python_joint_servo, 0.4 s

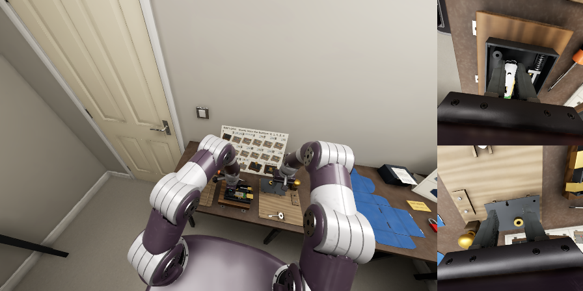R joints 3 39 24 84 0 32 -5, 496 -214 1021, 1 0 -100, -2 100 0, 42. L joints -21 41 33 84 8 21 -76, 438 31 965, 0 -6 -100, 100 1 0, 19. Torso joints 869. Base. Camera 23 16 1748, 69 16 -70, 22 -98 0
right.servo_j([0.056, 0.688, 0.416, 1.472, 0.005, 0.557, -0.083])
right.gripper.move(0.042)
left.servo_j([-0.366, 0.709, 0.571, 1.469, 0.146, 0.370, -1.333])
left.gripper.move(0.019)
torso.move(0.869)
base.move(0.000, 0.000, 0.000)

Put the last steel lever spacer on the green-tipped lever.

left.servo_j([-0.366, 0.711, 0.571, 1.468, 0.144, 0.370, -1.330])
left.gripper.move(0.034)
